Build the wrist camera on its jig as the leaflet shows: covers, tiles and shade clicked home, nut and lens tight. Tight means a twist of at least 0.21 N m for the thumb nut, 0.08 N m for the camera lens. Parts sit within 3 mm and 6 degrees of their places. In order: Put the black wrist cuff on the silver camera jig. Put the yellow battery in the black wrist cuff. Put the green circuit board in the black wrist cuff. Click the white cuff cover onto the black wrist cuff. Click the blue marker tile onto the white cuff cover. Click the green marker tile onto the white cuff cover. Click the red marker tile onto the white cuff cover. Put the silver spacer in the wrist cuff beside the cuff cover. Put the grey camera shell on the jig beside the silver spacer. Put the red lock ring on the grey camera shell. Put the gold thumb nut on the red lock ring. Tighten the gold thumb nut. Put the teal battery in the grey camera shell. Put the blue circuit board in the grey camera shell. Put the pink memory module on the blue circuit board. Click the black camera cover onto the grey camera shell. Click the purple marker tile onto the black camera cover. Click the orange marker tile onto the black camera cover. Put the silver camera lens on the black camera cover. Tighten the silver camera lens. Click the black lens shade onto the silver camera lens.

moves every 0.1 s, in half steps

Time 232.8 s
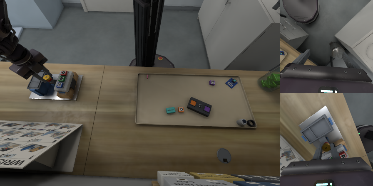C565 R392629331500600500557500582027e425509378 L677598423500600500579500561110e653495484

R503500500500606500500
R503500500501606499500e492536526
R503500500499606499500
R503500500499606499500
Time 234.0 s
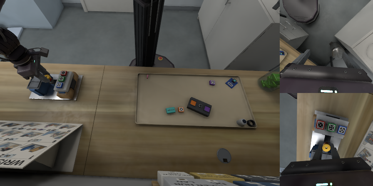C565 R393629331500600500517500401027e423530391 L677598423500600500579500561110e653495484

R501498501499600499500
R500498503499562499500
R499498501500524500500
hold
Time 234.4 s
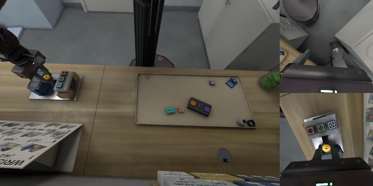C565 R393629331500600500479500402027e424534392 L678598423500600500579500561110e653495484

hold
hold
R500498503
R500498503500500500515
R500498503500500500509
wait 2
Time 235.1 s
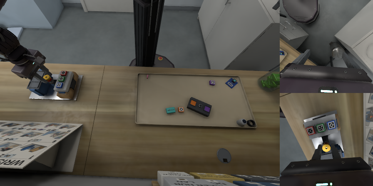C565 R393629331500600500478500402035e424534392 L677598423500600500579500561110e653495484

hold
hold
R499500501500492500500
R499500501500478500500
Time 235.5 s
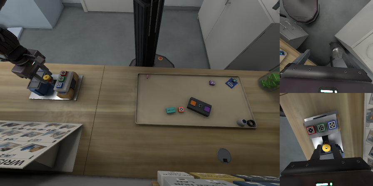C565 R392629331500600500483500401036e424534392 L677598423500600500579500561110e653495484

R501498501500452500500
R501498501499422499500
R500498503499404499500
R500498503500398500500
